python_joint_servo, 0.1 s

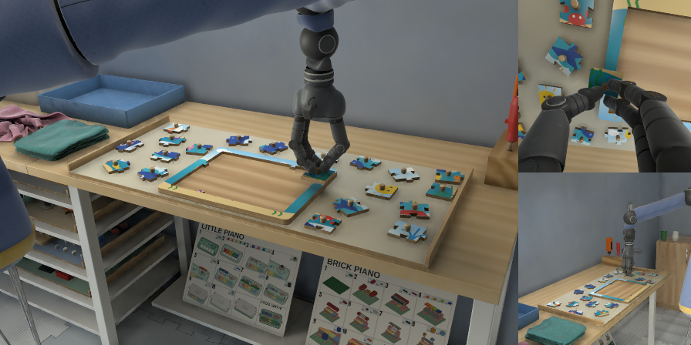R joints 108 43 -118 107 -72 7 47, 747 -279 82, 1 -1 -100, -26 97 -1, 2, tips 0 -13 177, 15 13 179, -15 9 177. Torso joints 604. Camera -133 -891 570, 67 60 -43, 65 -76 -4
arm.servo_j([1.888, 0.753, -2.052, 1.860, -1.263, 0.129, 0.812])
arm.gripper.move(0.002)
arm.move_thumb(0.000, -0.013, 0.177)
arm.move_index(0.015, 0.013, 0.179)
arm.move_middle(-0.015, 0.009, 0.177)
torso.move(0.604)

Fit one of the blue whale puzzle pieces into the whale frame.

arm.servo_j([1.890, 0.788, -2.038, 2.007, -1.269, 0.101, 0.905])
arm.gripper.move(0.000)
arm.move_thumb(0.000, -0.010, 0.176)
arm.move_index(0.015, 0.008, 0.177)
arm.move_middle(-0.015, 0.008, 0.177)
torso.move(0.605)
